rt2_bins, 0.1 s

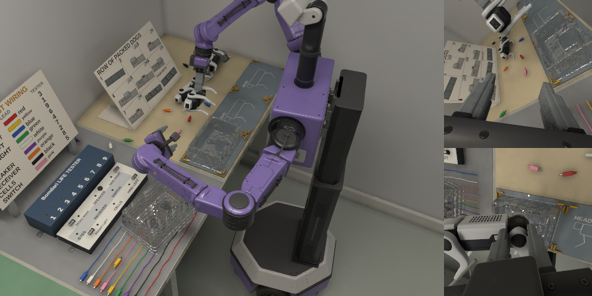R 447 -55 254, 4 35 -93, 13 -93 -35, 27. L 468 237 246, 3 -90 -44, -56 35 -75, 62. Base. Camera -1 1267 1411, 17 -66 -74, -96 -27 2

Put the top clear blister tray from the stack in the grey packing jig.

0 120 129 120 117 128 125 208 122 146 120 157 115 108 86 128 128 128
